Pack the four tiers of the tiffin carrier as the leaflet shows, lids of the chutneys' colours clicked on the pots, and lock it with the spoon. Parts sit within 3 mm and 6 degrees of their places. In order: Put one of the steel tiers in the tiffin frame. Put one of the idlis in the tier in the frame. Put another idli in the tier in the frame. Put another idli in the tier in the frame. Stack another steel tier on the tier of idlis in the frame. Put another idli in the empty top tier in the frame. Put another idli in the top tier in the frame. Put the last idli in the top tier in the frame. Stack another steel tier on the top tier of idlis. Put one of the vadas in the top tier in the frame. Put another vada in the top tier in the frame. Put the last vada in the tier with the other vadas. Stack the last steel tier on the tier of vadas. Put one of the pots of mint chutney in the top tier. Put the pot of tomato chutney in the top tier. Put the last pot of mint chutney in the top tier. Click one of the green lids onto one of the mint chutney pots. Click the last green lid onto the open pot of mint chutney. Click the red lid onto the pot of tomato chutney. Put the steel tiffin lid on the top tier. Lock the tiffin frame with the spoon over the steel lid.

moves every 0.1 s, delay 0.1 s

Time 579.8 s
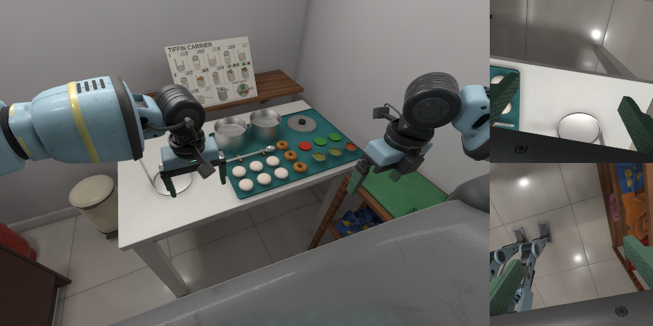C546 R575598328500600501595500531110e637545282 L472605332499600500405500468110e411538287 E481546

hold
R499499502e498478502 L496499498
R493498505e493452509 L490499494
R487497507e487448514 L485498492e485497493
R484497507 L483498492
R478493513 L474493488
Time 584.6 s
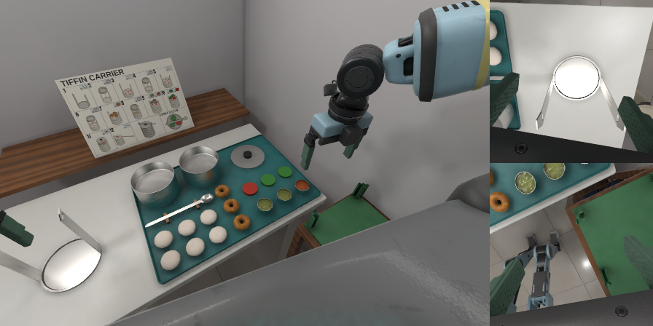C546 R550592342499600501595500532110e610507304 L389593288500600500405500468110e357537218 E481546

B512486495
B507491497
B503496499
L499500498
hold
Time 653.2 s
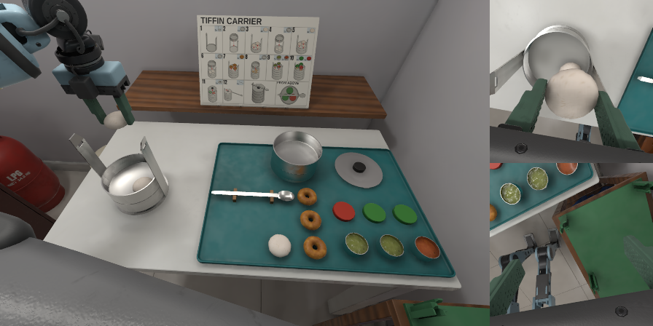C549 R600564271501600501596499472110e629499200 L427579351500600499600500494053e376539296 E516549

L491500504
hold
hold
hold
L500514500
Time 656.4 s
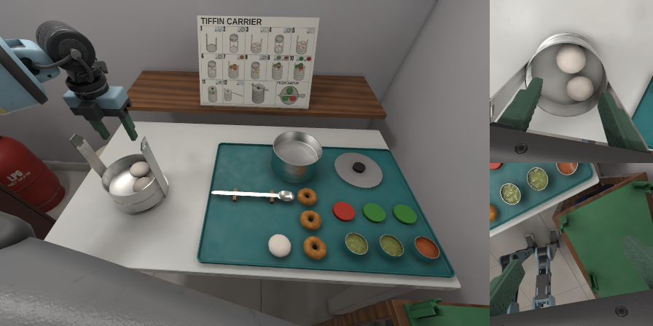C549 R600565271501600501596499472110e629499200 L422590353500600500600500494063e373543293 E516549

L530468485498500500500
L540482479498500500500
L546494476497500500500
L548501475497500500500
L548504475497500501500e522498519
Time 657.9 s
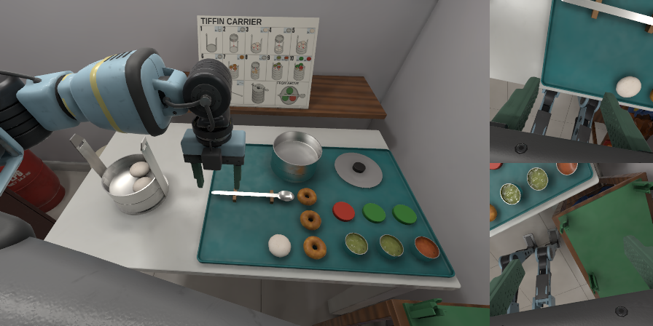C549 R600565271501600501596499472110e629499200 L488598318498599487600501494068e411547317 E516549

L542525478497500500500e540514507
L542526478497500499500
L542525478498500499500
L542525478498500500500
L537527481497500500500
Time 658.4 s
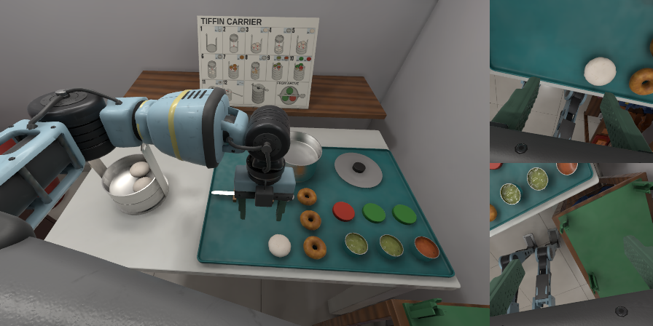C549 R600565271501600501596499472110e629499200 L511612306498598483600501494068e433555320 E516549

L530528485
L517525490499500500500
L508519495
L502510499
L500503500500500499500
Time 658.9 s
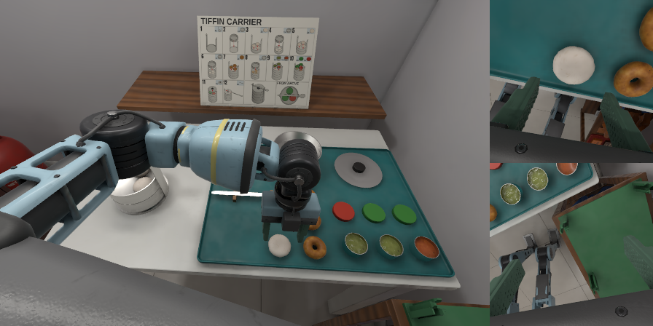C549 R600565271501600501596499472110e629499200 L522625300497598480600501494068e447564318 E516549

hold
hold
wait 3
L499500501
hold
hold
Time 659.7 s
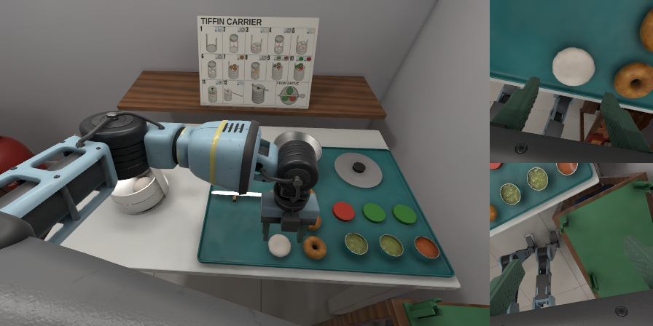C549 R600565271501600501596499472110e629499200 L522625300498598480600500494068e447564318 E516549

hold
L500509500
L500519500
L500526499
L501526499
L500522500
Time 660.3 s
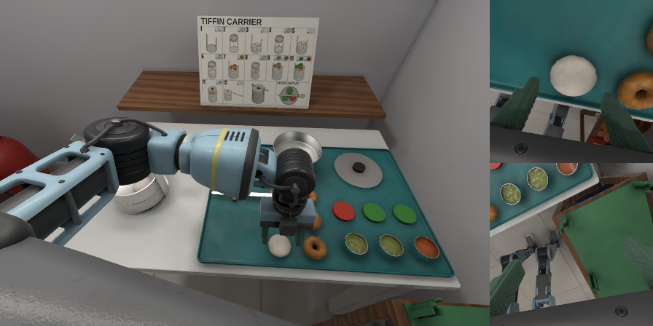C549 R600565271501600501596499472110e629499200 L522632300498598480600501494068e447568317 E516549

L500515500
L500507500500500500500
L500502500
hold
L500500500500500500483
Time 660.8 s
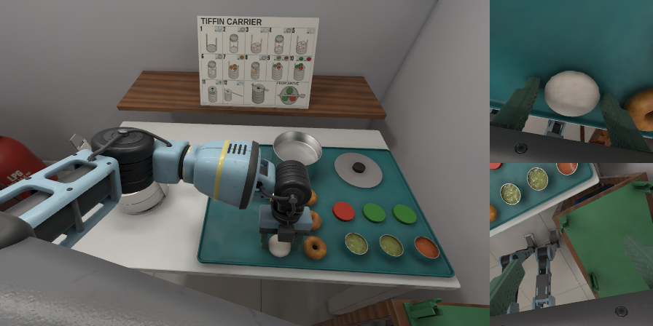C549 R600565271501600501596499472110e629499200 L522639300498598479600501494068e447571315 E516549

hold
hold
hold
hold
hold
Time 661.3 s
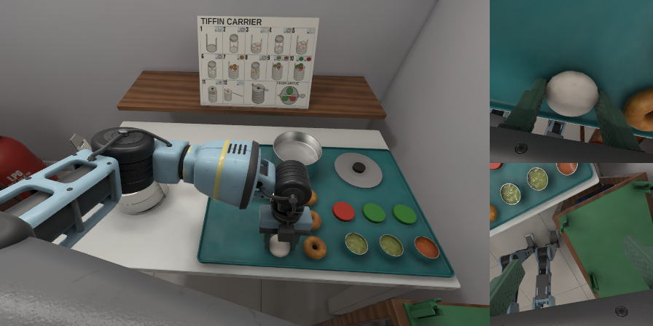C549 R600565271501600501596499472110e629499200 L522639300498598480600501494054e447571315 E516549

L499486500500503499500
L496472502501506499500
L486464507503509499500
L473463510503511499500
L464465514502512498500e463474508
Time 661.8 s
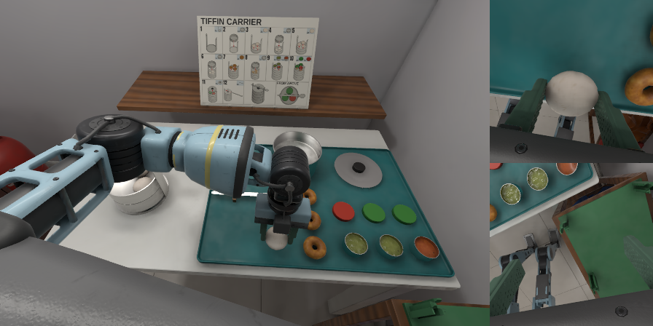C549 R600565271501600501596500472110e629499200 L518627302498598482599499484054e444566318 E516549

L458470516502512498500
L456473516502512498500
L456473516502512499500
L456473516503512499500
L456473516503511498500
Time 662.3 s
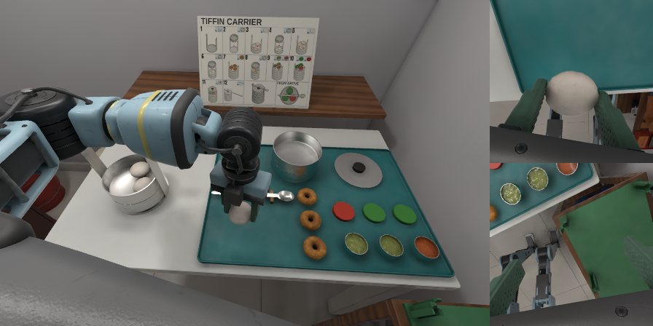C549 R600565271501600501596500472110e629499200 L495611310498599487592497462054e422554319 E516549

L456473516503511498500
L456473517502512499500
L456473516502512499500e458482482
L456473516503512499500
L456473516503512499500
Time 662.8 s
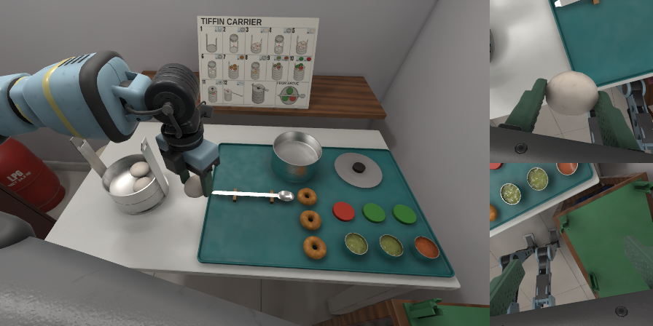C549 R600565271501600501596500472110e629499200 L471596319500600493582496443054e398545312 E516549

L456473516502512499500
L455474517502511498500
L455476517503511498500
L453481517503512499500
L452486518503512499500
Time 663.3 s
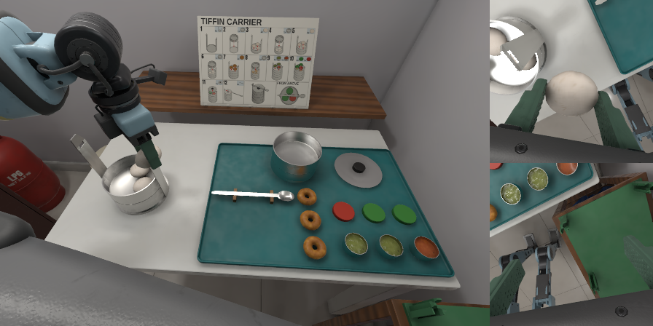C549 R600565271501600501596500472110e629499200 L447583328502600498567497426054e379540299 E516549

L451492519503512498500
L450496518503512499500
L452498517503511499500
L457500516502510499500
L468500512502507499500
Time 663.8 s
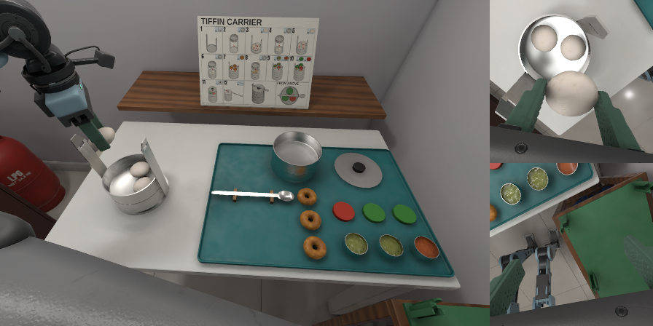C549 R600565271501600501596500472110e629499200 L421579338505600502550499413054e367540284 E516549

L480500508501505500500
L491500503
L498500501
L500500500501500500500
hold
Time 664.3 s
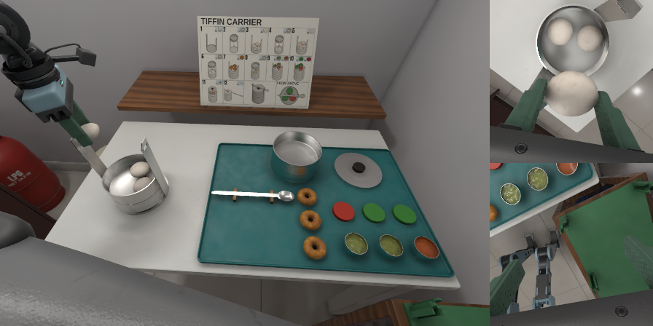C549 R600565271501600501596499472110e629499200 L414579341506600503544500410054e364540280 E516549

hold
L499514499497500505500
L498529499494500511500e507501513
L497540499492500515500
L496543499493500515500
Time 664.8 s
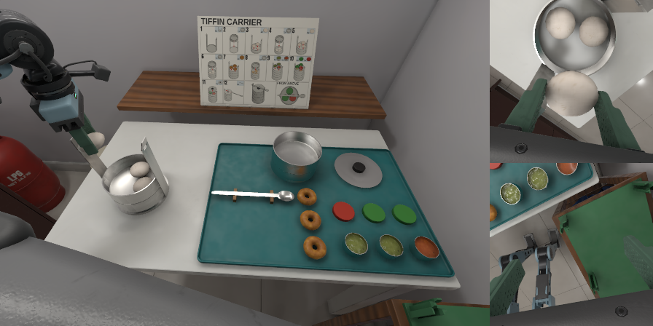C549 R600565271501600501596499472110e629499200 L413587340495600498544500410054e365541282 E516549

L497549498494500511500
L498551499497500506500
L499552499499500503500
L500550499
L500540500
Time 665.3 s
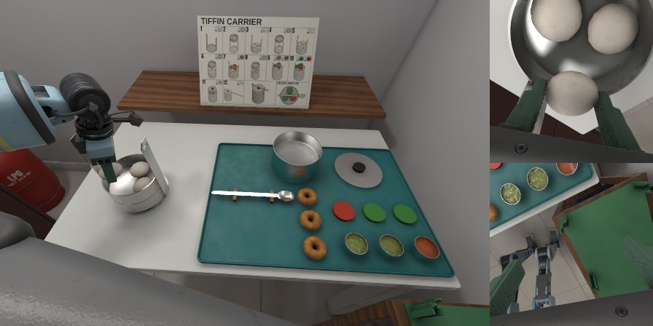C549 R600565271501600501596499472110e629499200 L412614340481598490544500410054e371547290 E516549

L500529500
L500518500
L500511500
L500505500
L500502500500500500509
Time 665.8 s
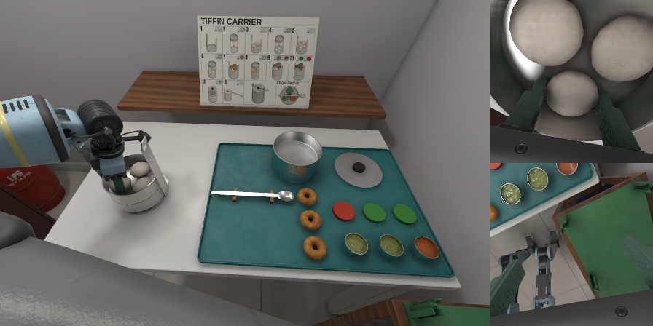C549 R600565271501600501596499472110e629499200 L412626340481598490544500410054e372551291 E516549

hold
hold
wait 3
L500487500
L500472500
L500459501e495485496
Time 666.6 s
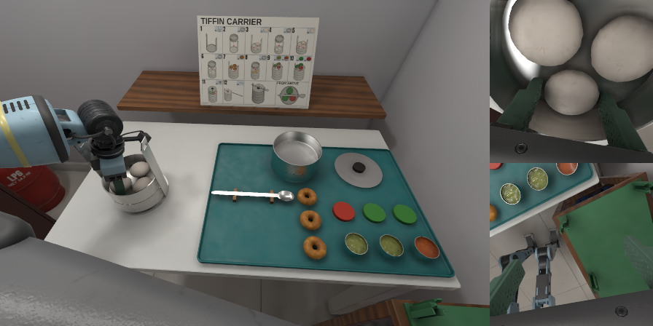C549 R600565271501600501596499472110e629499200 L412625340481598490544500410063e372551291 E516549

L500452500
L500448500
L501447499
L505449496500500499500
L511451491
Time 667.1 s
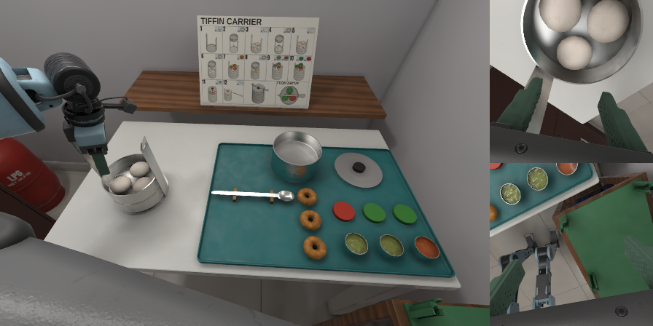C549 R600565271501600501596499472110e629499200 L412599339481598491544500410063e370544289 E516549

L519457483501500497500
L528463477503500494500
L532468474503500492500
L533470473503500492500e501489500
L532473473503500493500
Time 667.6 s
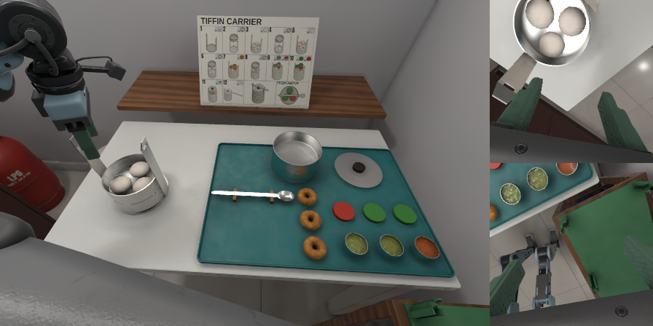C549 R600565271501600501596499472110e629499200 L423577330489599495544500410063e369539288 E516549

L529476476503500494500
L521483482502500495500
L514488489501500496500
L507495495
hold
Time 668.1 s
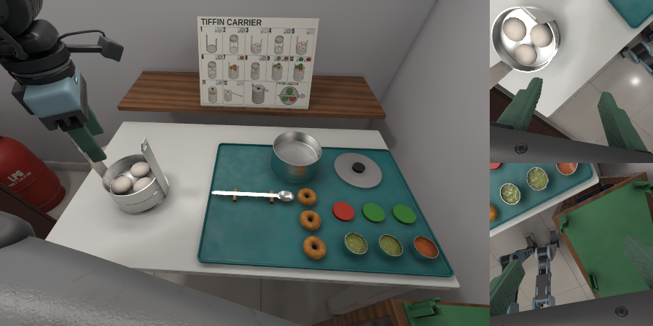C549 R600565271501600501596499472110e629499200 L436566319499600500544500410063e370536289 E516549

hold
L500500500
B500501501
B500503507
B501508519
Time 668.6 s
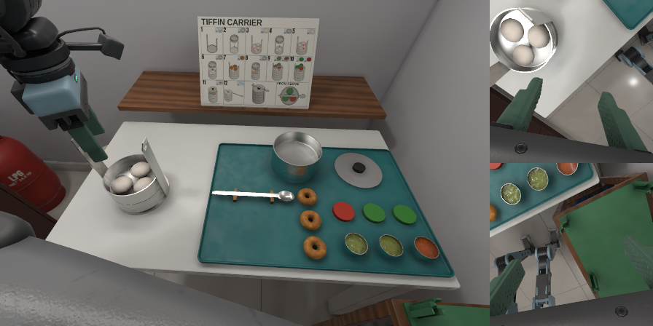C549 R600565271501600501596499472110e629499200 L437565319499600500544500410063e370535289 E516549

B503514534
R498500501500500500500 B504520547
B504525558
B504529566
B504531572
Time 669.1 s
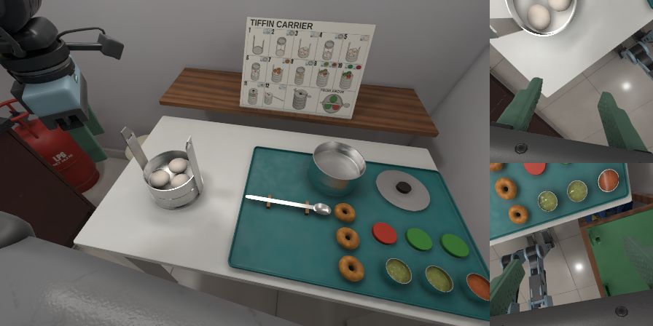C549 R600566271500600501596500472110e630499196 L437566319499600500544500410063e374535291 E516549

B504532575
B505532574
B505530571
B504528566
B503524558
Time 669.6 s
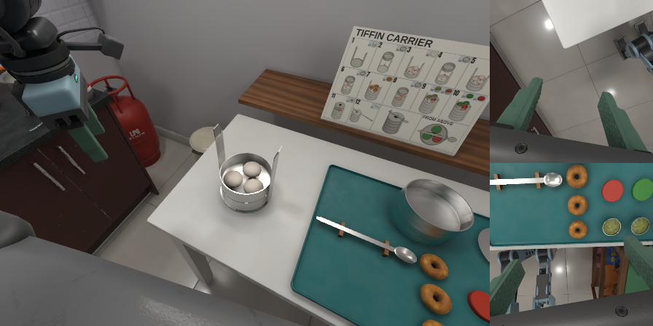C549 R600565271501600501596499472110e629499200 L437566319500600500544500410063e371535289 E516549

B503520547
B502514535
B502509521
hold
R501500499
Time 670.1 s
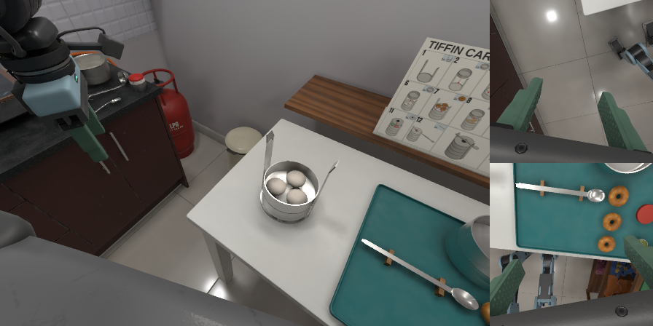C549 R600565271501600501596499472110e629499200 L437566319500600500544500410063e371535289 E516549

hold
hold
hold
hold
E489501
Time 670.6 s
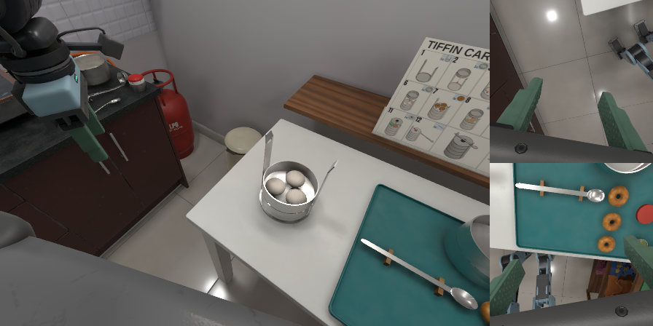C549 R600565271501600501596500472110e629499200 L437566319500600500544500410063e371535289 E516549

E465503
E431505
E398508
E375510
E364512
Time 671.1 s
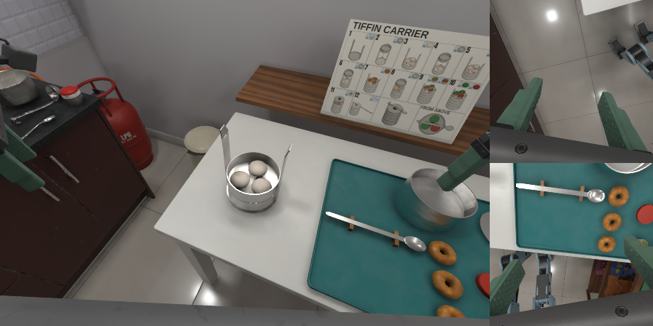C551 R584565300500600501600500502110e632498240 L414565296500600500569500427063e359535249 E498551

E368511
E387510
E419507
hold
hold
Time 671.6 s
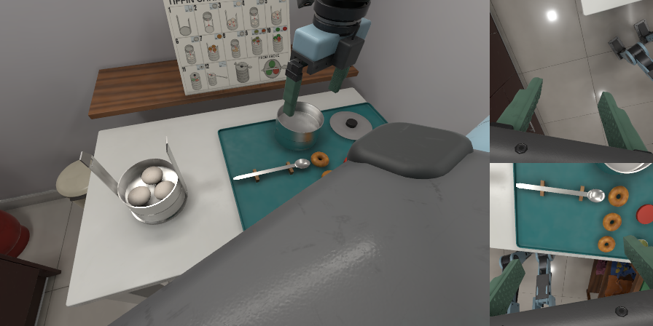C554 R532564335500600501582500557110e606498313 L392564239500600499597500477063e373534169 E465554

hold
hold
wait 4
R501500501
R503499502500501500500
R505499504
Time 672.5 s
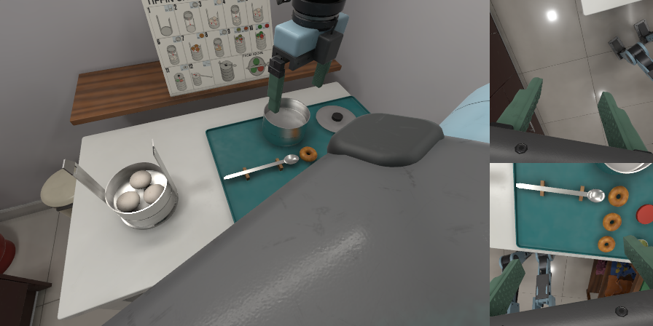C554 R525564338500600501578500562110e600498320 L392564232500600499599500484063e378534161 E461554

R506499507501502501500e507502497
R508499509501502502500e509503495
R510498510501502502500e511505494
R513499510501503502500e512507494
R514499511501503502500e513508494
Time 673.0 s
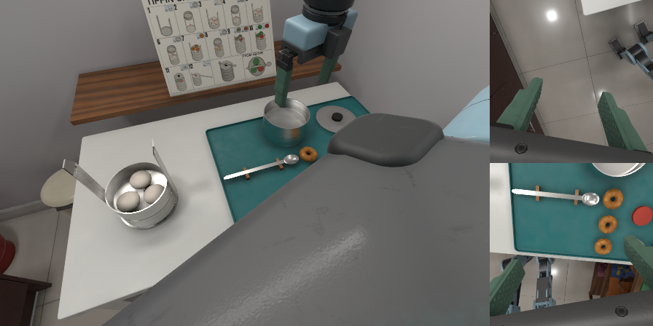C554 R529563341497600502580501560110e604499318 L392564232500600499599500484063e378534161 E461554

R515500512500503502500e514510494
R516501513500504502500e514511494
R517501514500504503500e515514494
R518503513500503503500e516516494
R518506512500502503500e515518495
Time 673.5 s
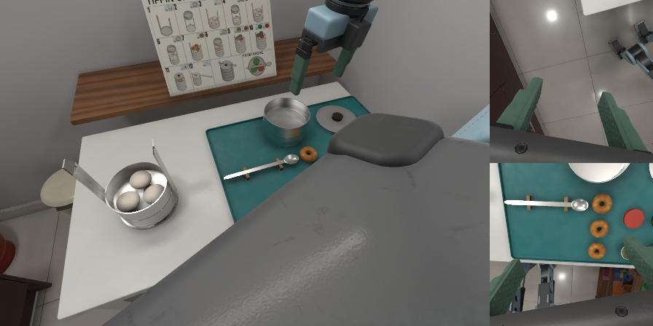C554 R538563348493600503584505554110e612506314 L392564232500600500599500484063e378534160 E461554

R516507512500502503500
R515509511499501503500
R513511510498500503500e511523498
R511512510498500504500e509526500
R508514509498499503500e507526502
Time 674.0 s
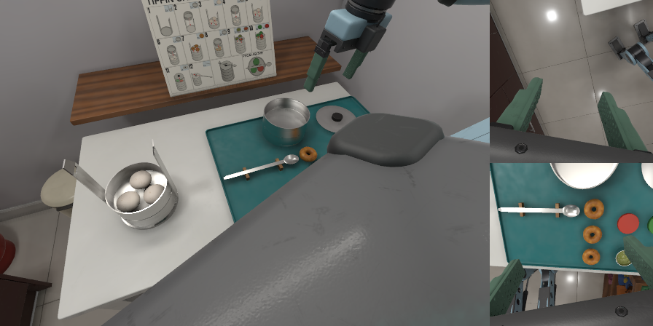C554 R546567354486599502585511552110e619517312 L392564232500600499599500484063e378534161 E461554

R505514508498498503500e504525504
R501516507498497503500e501525506
R499516507498496502500e498525508
R496516506498494502500e495523510
R492516506499493501500e493522512
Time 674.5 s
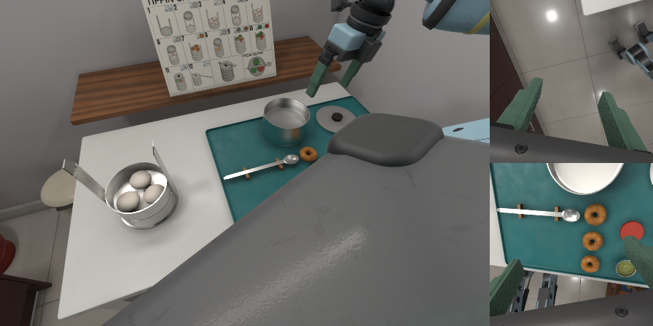C554 R548575358480598497581518555110e621530315 L392564232500600499599500484063e378534161 E461554

R490514506499493501500e491518513
R488514506499492500500
R486512506500491499500
R485510506501491499500e486513515
R485507505501491499500e486505514
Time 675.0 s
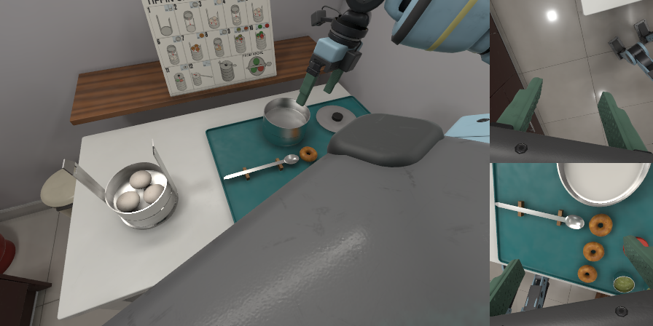C554 R543583362480598492572520566110e615541322 L392564232500600499599500484063e378534161 E461554

R485505506501491498500e485501514
R485505506502491497500e485502513
R486502506503492497500e485500512
R487501505502492496500e486498511
R488500506503492496500e485496511
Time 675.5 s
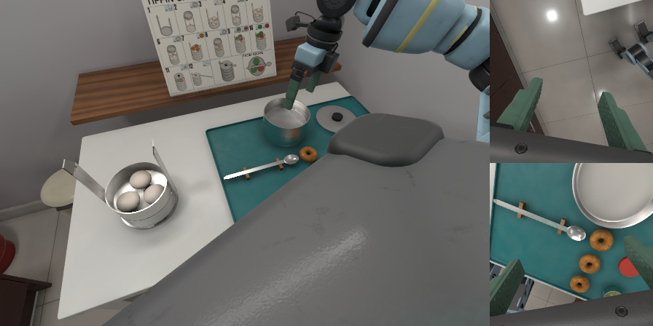C554 R535586365486599492561515578110e607543329 L392564232500600499599500484063e378534161 E461554

R489499506503493496500e487496509
R491497506503493496500e488495508
R492497506503494496500e489494507
R494497506503495496500e490494506
R495496505503496497500e491494505
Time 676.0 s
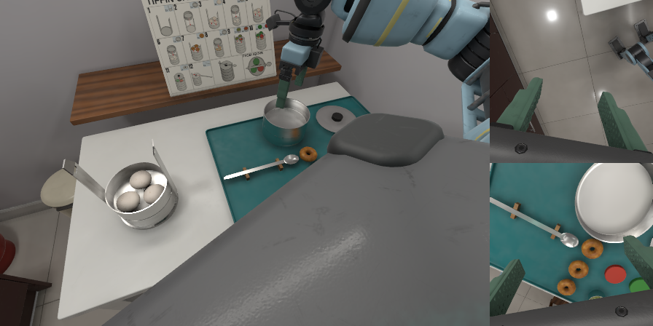C554 R529585368494600496551507586110e600540334 L392564232500600499599500484063e378534161 E461554

R496496504502496497500e493495504
R497497503502497498500e495495503
R498498503502498498500
R498498502
R499499501500499499500
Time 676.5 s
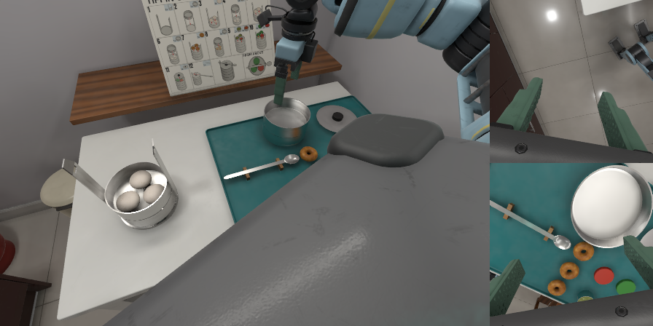C554 R528583370499600500546501589110e596537336 L392564231500600499599500484063e378534160 E461554

hold
R500500500
hold
hold
R500514500501500501460
R500529501501500501460
